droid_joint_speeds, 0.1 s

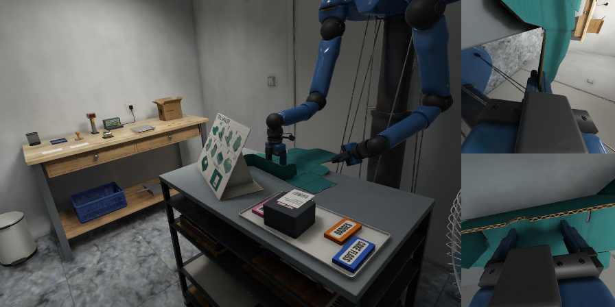R joints -15 15 75 0 -90 10, 510 -101 15, 1 0 -100, 9 -100 0, 89. L joints -7 -28 99 64 -69 -18, 249 7 25, 10 -86 -51, -7 -51 85, 7. Torso joints 830. Base. Camera 1144 865 500, -37 -87 -33, -90 42 -9

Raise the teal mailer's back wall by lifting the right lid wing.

[0.00, 0.00, -0.01, 0.00, 0.00, 0.00, 0.05, 0.18, 0.33, 0.26, -0.10, -0.97, 1.37, 1.00, 0.000, 0.000, 0.000, 0.00]
